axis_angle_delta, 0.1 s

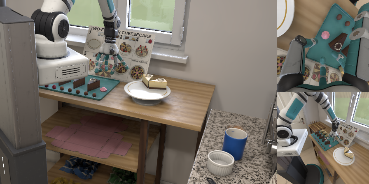R 473 235 110, -14 -8 -99, -18 98 -5, 56, tips 0 -36 147, 111 -36 131, 21 29 147, -21 29 146, -112 -36 129. Base. Camera -438 -1146 727, 58 71 -41, 79 -61 6

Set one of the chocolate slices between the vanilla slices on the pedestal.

position: -1.3 1.3 -0.4; rotation: -0.18 0.58 0.79 1.4; gripper: 5.6; thumb: 0.0 0.0 0.0; index: 0.2 -0.1 -0.1; middle: 0.0 0.0 0.0; ring: 0.0 0.0 0.0; little: -0.1 0.0 0.0
base: 0.0 0.0 0.0
